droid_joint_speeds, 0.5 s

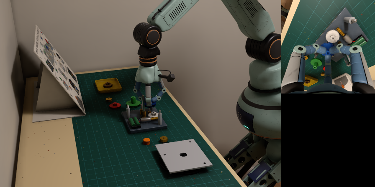R joints -14 22 93 -3 55 4, 480 125 57, -1 0 -100, 98 21 -1, 10, tips 0 -13 131, 11 6 131, -11 6 131. Torso joints 187. Base. Camera 779 1306 621, -20 -90 -40, -97 23 -3

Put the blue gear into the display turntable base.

[0.00, 0.03, 0.02, 0.00, -0.04, 0.00, 1.00, 0.000, 0.000, 0.000, 0.000, 0.000, 0.000, 0.000, 0.000, 0.000, 0.000, 0.000, 0.000, 0.000]
